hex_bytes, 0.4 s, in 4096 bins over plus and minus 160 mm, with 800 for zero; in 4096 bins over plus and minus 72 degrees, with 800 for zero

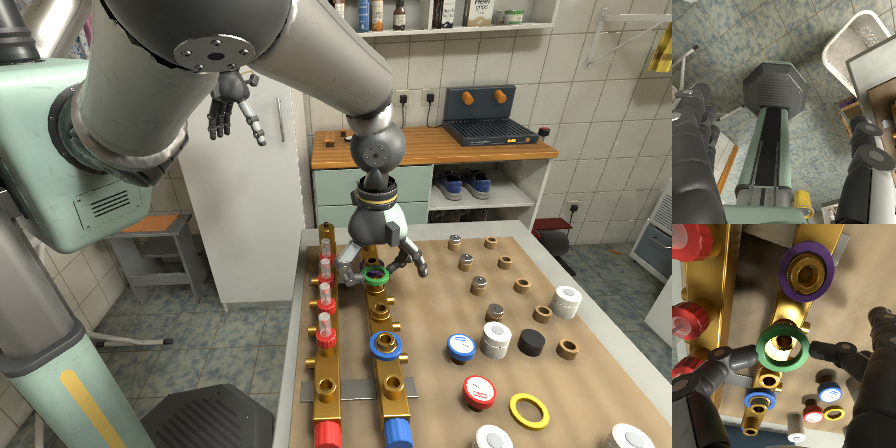R 52 390 461, 0 100 0, 92 0 39, 43, tips 0 -32 129, 23 82 143, 0 29 131, -23 82 143. L -252 243 843, 0 100 0, 83 0 -56, 126, tips 0 76 145, 23 -74 147, 0 -74 147, -23 -74 147. Base. Camera 482, -2 52 85, 100 4 0

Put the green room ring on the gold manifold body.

7F6808880800800800C5B800800800800800800800800800800800800800800800800800800000800800800800800800800800800800800800800800800
